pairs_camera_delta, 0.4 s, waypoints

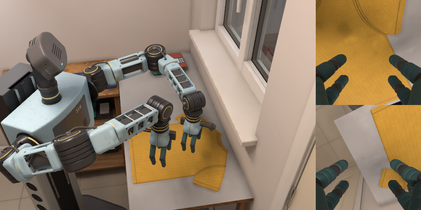R 13 179 1158, 4 77 64, 25 -63 74, 62, tips 19 -38 131, 19 40 131, -19 40 131, -19 -40 131. L 139 154 1319, 3 76 65, -38 61 -70, 62, tips 19 38 131, 19 -40 131, -19 -40 131, -19 40 131. Base. Camera 1119, -3 -76 -65

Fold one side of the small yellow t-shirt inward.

R: position x=-43 y=+13 z=+35 rotation rx=+0.0 ry=-5.6 rz=-4.2 grip=-27 thumb thumb_x=+0 thumb_y=+12 thumb_z=+0 index index_x=+0 index_y=-15 index_z=+0 middle middle_x=+0 middle_y=-15 middle_z=+0 ring ring_x=+0 ring_y=+15 ring_z=+0 | L: position x=+25 y=+32 z=-17 rotation rx=-0.6 ry=-0.9 rz=-0.2 grip=-29 thumb thumb_x=+0 thumb_y=-13 thumb_z=+0 index index_x=+0 index_y=+15 index_z=+0 middle middle_x=+0 middle_y=+15 middle_z=+0 ring ring_x=+0 ring_y=-15 ring_z=+0 | base forward=+0 left=+0 turn_left=+0.0
